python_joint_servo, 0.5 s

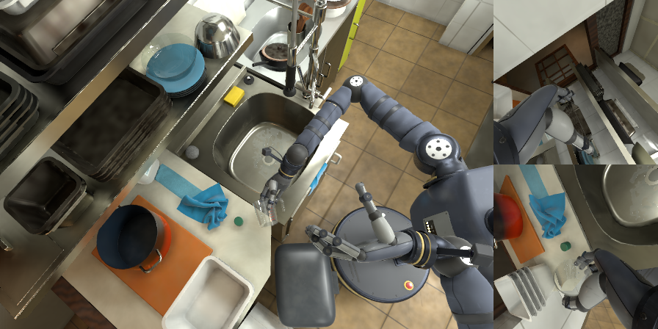R joints 71 69 -82 109 -99 36 -32, 590 -223 987, 51 84 -16, 27 -34 -90, 69, tips 15 7 124, 21 91 125, 4 91 125, -13 84 121, -28 87 109. L joints 140 26 -90 114 -139 66 7, 468 -72 1499, 49 -86 17, -87 -50 -4, 96, tips 15 12 123, 21 -106 124, 4 -106 125, -13 -107 122, -28 -104 102. Torso joints 686. Camera 596 14 2018, 3 -37 -93, -98 18 -10
right.servo_j([1.245, 1.206, -1.425, 1.897, -1.735, 0.625, -0.566])
right.gripper.move(0.069)
right.move_thumb(0.015, 0.007, 0.124)
right.move_index(0.021, 0.091, 0.125)
right.move_middle(0.004, 0.091, 0.125)
right.move_ring(-0.013, 0.084, 0.121)
right.move_little(-0.028, 0.087, 0.109)
left.servo_j([2.452, 0.450, -1.570, 1.984, -2.424, 1.148, 0.116])
left.gripper.move(0.096)
left.move_thumb(0.015, 0.012, 0.123)
left.move_index(0.021, -0.106, 0.124)
left.move_middle(0.004, -0.106, 0.125)
left.move_ring(-0.013, -0.107, 0.122)
left.move_little(-0.028, -0.104, 0.102)
torso.move(0.686)

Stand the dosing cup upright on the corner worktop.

right.servo_j([1.315, 1.068, -1.443, 1.866, -1.922, 0.753, -0.711])
right.gripper.move(0.054)
right.move_thumb(0.017, 0.037, 0.120)
right.move_index(0.021, 0.073, 0.125)
right.move_middle(0.004, 0.082, 0.125)
right.move_ring(-0.012, 0.082, 0.121)
right.move_little(-0.028, 0.086, 0.109)
left.servo_j([2.451, 0.451, -1.570, 1.985, -2.425, 1.148, 0.116])
